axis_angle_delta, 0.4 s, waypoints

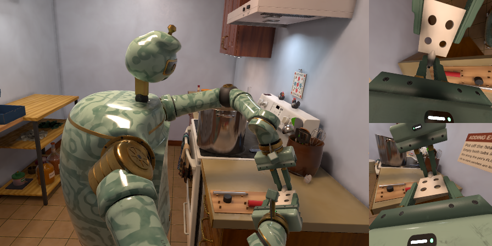R 472 -81 189, 47 88 0, 80 -43 42, 63. L 501 -22 195, 40 -15 -90, -79 44 -43, 17. Base. Camera 170 -693 597, 1 95 -30, 100 0 6

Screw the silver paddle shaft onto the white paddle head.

right position: 0.0 0.0 0.0; rotation: -0.84 0.14 -0.53 0.3; gripper: 5.3
left position: 0.0 0.0 0.1; rotation: -0.85 -0.12 0.51 0.2; gripper: 0.0
base: 0.0 0.0 0.0
